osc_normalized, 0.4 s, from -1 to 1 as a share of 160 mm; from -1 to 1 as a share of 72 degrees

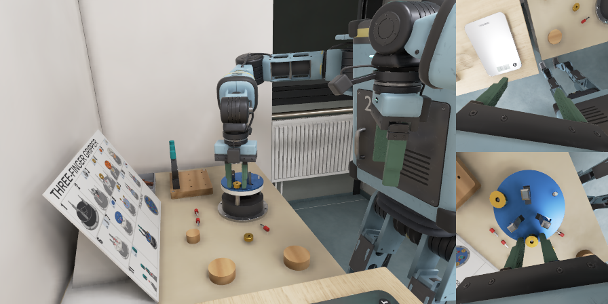R 428 -172 113, 0 0 -100, -89 46 0, 31. L 291 194 282, 0 0 -100, -57 -82 0, 94. Base. Camera 663 553 473, -26 -91 -33, -96 29 -4

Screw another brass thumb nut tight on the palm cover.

[0.000, 0.001, -0.002, 0.001, 0.004, 0.686, 0.44, 0.000, 0.000, 0.000, 0.000, 0.000, 0.000, -0.72, 0.000, 0.000, 0.000]
